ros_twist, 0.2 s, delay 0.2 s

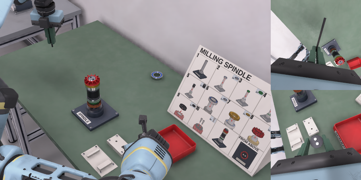R 508 -272 69, 17 62 -76, 97 -26 0, 43. L 496 216 272, 1 0 -100, 66 -75 1, 4. Base. Camera -7 -895 1006, 49 59 -64, 77 -64 1

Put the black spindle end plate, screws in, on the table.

right_twist: {linear: {x: -0.001, y: 0.000, z: -0.064}, angular: {x: 0.00, y: 0.00, z: 0.00}}
right_gripper: {position: 0.033}
left_twist: {linear: {x: 0.000, y: 0.000, z: 0.000}, angular: {x: 0.00, y: 0.00, z: 0.00}}
left_gripper: {position: 0.000}
cmd_vel: {linear: {x: 0.000, y: 0.000}, angular: {z: 0.00}}
